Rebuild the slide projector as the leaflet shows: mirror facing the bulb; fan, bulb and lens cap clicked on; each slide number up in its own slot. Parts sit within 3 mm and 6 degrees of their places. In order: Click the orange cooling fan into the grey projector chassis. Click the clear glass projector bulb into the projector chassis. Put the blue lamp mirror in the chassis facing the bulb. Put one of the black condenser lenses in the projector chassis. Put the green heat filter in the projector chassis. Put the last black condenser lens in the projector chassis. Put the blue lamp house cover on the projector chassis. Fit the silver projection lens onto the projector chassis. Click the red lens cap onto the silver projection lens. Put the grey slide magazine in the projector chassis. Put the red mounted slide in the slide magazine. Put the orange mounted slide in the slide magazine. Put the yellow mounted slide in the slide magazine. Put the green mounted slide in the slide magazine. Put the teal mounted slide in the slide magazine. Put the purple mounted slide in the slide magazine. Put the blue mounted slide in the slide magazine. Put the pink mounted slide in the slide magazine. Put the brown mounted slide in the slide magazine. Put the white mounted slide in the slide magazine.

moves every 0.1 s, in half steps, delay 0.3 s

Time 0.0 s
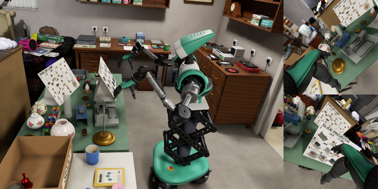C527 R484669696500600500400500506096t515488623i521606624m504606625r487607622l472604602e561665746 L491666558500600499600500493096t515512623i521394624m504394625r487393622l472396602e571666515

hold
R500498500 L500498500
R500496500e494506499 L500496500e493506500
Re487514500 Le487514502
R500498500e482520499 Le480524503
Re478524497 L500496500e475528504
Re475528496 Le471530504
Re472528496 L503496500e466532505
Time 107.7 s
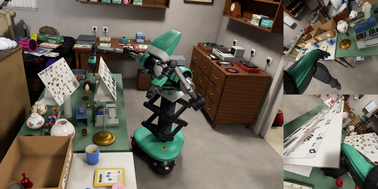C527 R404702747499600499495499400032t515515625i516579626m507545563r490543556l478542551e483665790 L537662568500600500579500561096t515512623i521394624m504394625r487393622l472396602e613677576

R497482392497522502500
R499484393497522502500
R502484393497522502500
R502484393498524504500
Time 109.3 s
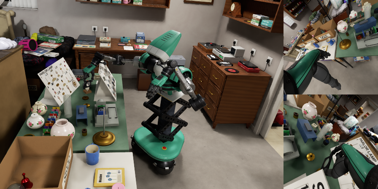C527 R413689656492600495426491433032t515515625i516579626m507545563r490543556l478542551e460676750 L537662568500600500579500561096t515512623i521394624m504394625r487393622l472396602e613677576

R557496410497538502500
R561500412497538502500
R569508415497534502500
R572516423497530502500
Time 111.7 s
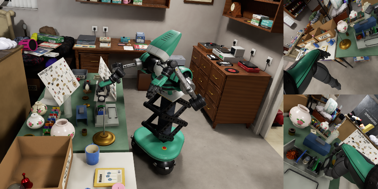C527 R446697615486599496403486479031t515515624i514579626m507545563r490543556l478542551e465677705 L537662567500600500579500561096t515512623i521394624m504394625r487393622l472396602e613677576

R500534500
R501530502
R501522502
R500518500
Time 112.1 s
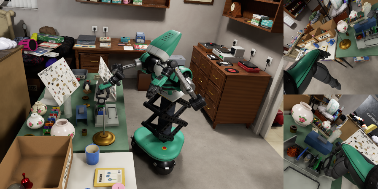C527 R445703616487599496404486478031t515515624i514579626m507545563r490543556l478542551e465680706 L537662568500600500579500561096t515512623i521394624m504394625r487393622l472396602e613677576

R502512499
R504506499
R506504501
R501506502500500497500
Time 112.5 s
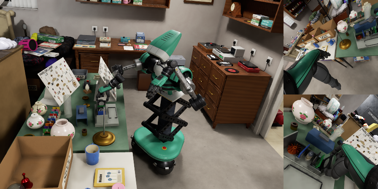C527 R445708616486599496404486478031t515515624i514579626m507545563r490543556l478542551e465682707 L537662568500600500579500561096t515512623i521394624m504394625r487393622l472396602e613677576

R498510501501500492500
R494516499503498488500t499515498i503484497
R492520499504498485500
R493522500502500486500
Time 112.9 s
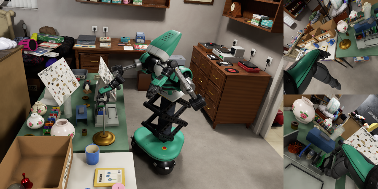C527 R445710616488599496403487478031t515515624i514579626m507545563r490543556l478542551e466683707 L537662568500600500579500561096t515512623i521394624m504394625r487393622l472396602e613677576

R494520499501500492500e500500500
R499514498501500494500
R500508500
R500504500
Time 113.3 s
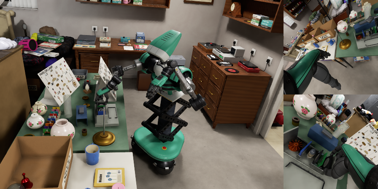C527 R444714615498600498403497477031t515516624i515579625m507545563r490543556l478542551e466684707 L537662568500600500579500561096t515512623i521394624m504394625r487393622l472396602e613677576

hold
hold
hold
Lm500501500
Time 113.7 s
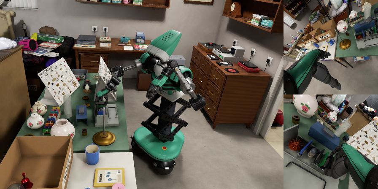C527 R444716615499600498403499478031t515516624i515579625m507545563r490543556l478542551e466684707 L537662568500600500579500561096t515512623i521394624m504394625r487393622l472396602e613677576

Li498500500m500515500r500508501l500501501
Li496500500m500547485r500538496l502520507
Li495500500m501555465r502563471l505552498
Lm502541453r502553451l507562471
Li498500500m502517465r502525452l505540452
Ll502513464
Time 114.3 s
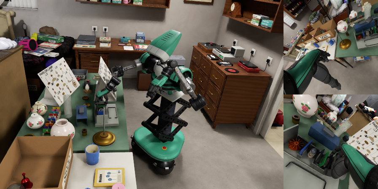C527 R444716615499600498403499478031t515515624i515579625m507545563r490543556l478542551e466684707 L537662568500600500579500561080t515512623i517394624m504440610r487435615l474421609e613677576

Lr501500491l500500483
hold
Rt500507499i501492499 Lr500500499l500499497
Rt500501500i500499500
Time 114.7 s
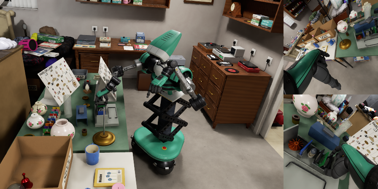C527 R444716615499600498403499478031t515515624i515579625m507545563r490543556l478542551e466684707 L537662568500600500579500561072t515512623i515395624m506457575r490460567l478462563e613677576

Rt500499500i500501500
Rt500499500i500501500
Rt499498500i500502500 Ll501500500
Rt499497500i500502500
Rt499497500i500503500
Rt500497500i500502500m500499503r500499502l500499501
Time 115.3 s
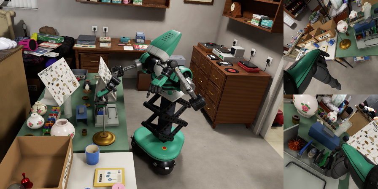C527 R444716615499600498403499477035t516513624i515582625m507545563r490543556l478542551e466684707 L537662568500600500579500561072t515512623i515394624m506457575r490460567l478461560e613677576

Ri500501500m500499506r501496503l500500503
Rm500500507r500499505l500499503
Rm500500506r500499503l501498506
Rm500500505r500501505
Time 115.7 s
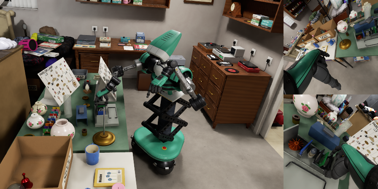C527 R444716615499600498403499477039t515510624i515584625m507544566r490541557l478541552e466684707 L537662568500600500579500561072t515512623i515394624m506457575r490460567l479461560e613677576

R501490502m500500504l500500503
R500470500r500501503l500500502
R500452503r500500502
R500440510500498500500
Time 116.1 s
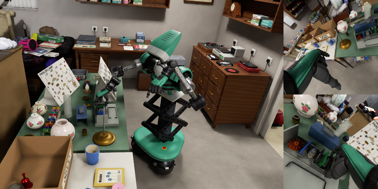C527 R444716615499600498403499477039t515509624i515584625m507544573r490541563l478539558e466684707 L537662568500600500579500561072t515512623i515394624m506457575r490460567l479461560e613677576

R503438530500494500500
R506438558502490499500r500499501
R509440578502486499500
R511440587502484499500e475482579
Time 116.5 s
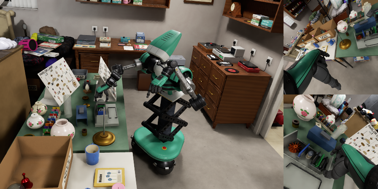C527 R444704618499600498403498475040t515509624i515584625m507544574r490541565l478539559e464680708 L537662567500600500579500561072t515512623i515394624m506457575r490460567l479461560e613677576

R510442590502482499500e480480583
R511444592502482499500
R510444593502482499500
R510446593503482498500
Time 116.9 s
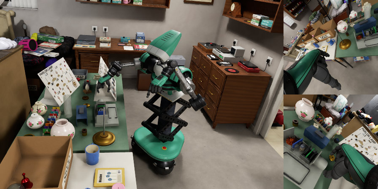C527 R446692635499600498407498464040t515509624i515584625m507544574r490540566l478539559e459677724 L537663568500600500579500561072t515512623i515394624m506457575r490460567l479461560e613677576

R504446592503482498500
R500446593502484499500
R495448596502486499500
R491450597502486499500
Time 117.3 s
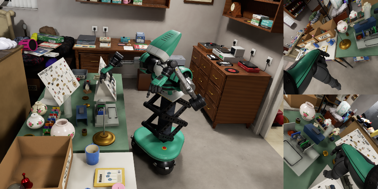C527 R448680655499600499412499453040t515509624i515584625m507544574r490540566l478539559e459674741 L537662568500600500579500561072t515512623i515394624m506457575r490460567l479461560e613677576

R485454596502488499500e525480586
R478458597502490499500e531478584
R476460591500492497500e533482573
R477464582500492497500e532486563
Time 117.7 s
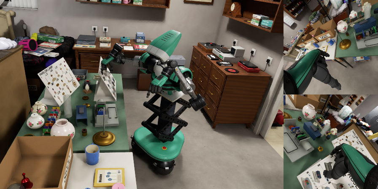C527 R446670675499600499417499444040t515509624i515584625m507544574r490540566l478539559e462671760 L537662568500600500579500561072t515512623i515394624m506457575r490460567l479461560e613677576

R479472566502494499500e528484547
R485482546502496499500e521492534
R492488526
R496496511500498500500
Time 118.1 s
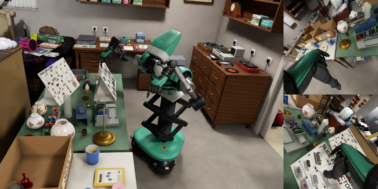C527 R441663692500600499420500439040t515509624i515584625m507544574r490540566l478539559e469667774 L537662568500600500579500561072t515512623i515394624m506457575r490460567l479461560e613677576

hold
hold
hold
B500500496
